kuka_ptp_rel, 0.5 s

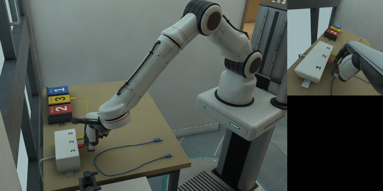R joints 2 46 87 -69 72 127, 692 -189 37, 23 -14 -96, -41 -91 3, 0, tips 22 57 155, 27 75 157, 9 62 92, -15 61 83, -31 58 76. Torso joints 526. Base. Camera 1055 572 773, -55 -66 -52, -78 62 4

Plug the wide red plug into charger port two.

PTP_REL {A1 0.68, A2 -5.28, A3 3.83, A4 0.21, A5 4.32, A6 -0.05}
GRIP(4.3)
SET_thumb({thumb_x -1.0, thumb_y -11.4, thumb_z 3.1})
SET_index({index_x -2.3, index_y 11.6, index_z 3.7})
SET_middle({middle_x -0.7, middle_y 0.4, middle_z 10.1})
SET_ring({ring_x 0.2, ring_y -0.9, ring_z 5.2})
SET_little({little_x 0.8, little_y -1.5, little_z 5.0})
